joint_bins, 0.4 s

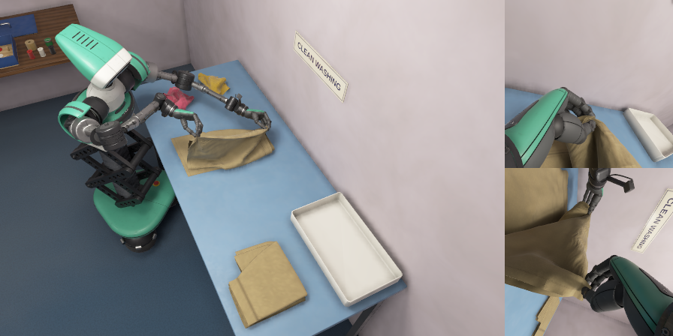R joints 126 24 -105 121 -138 90 -146, 523 -37 1052, 62 -63 -47, 71 70 0, 0, tips 18 46 121, 22 62 127, 4 59 126, -12 53 122, -27 55 110. L joints 61 38 -48 73 19 -24 119, 783 225 942, 67 -68 -31, -71 -70 0, 0, tips 16 -45 122, 20 -61 126, 3 -58 125, -13 -53 122, -28 -55 110. Torso joints 204. Base. Camera 1150 -1123 2320, -19 60 -77, 94 33 2

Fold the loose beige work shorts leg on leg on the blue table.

121 115 126 130 126 137 141 0 128 128 128 128 128 128 128 128 128 128 128 128 128 128 128 122 133 130 133 127 129 129 0 128 128 128 128 130 128 128 128 128 128 128 128 128 128 128 128 128 128 128
